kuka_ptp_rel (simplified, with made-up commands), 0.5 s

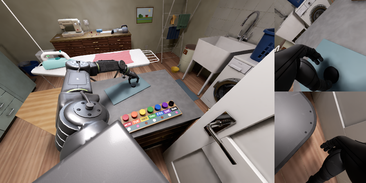R joints 0 14 -108 21 -36 -17 142, 42 -260 356, -49 -8 -87, 87 -2 -49, 81, tips 13 -10 103, 18 89 104, 3 90 105, -11 90 102, -24 88 86. L joints 56 80 -77 71 122 -40 -52, 487 536 832, 0 0 -100, -92 40 0, 48, tips 13 -9 104, 20 -69 105, 6 -70 105, -8 -34 55, -18 -32 50. Torso joints 694. Base. Head 48 47. Camera 105 61 1364, 46 51 -73, 74 -67 0

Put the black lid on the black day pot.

R: PTP_REL {A1 0.16, A2 0.50, A3 -0.01, A4 1.07, A5 1.00, A6 -0.45, A7 -1.08}
L: PTP_REL {A1 1.54, A2 -1.54, A3 -5.77, A4 -2.30, A5 4.99, A6 2.86, A7 -4.56}
L: GRIP(47.8)
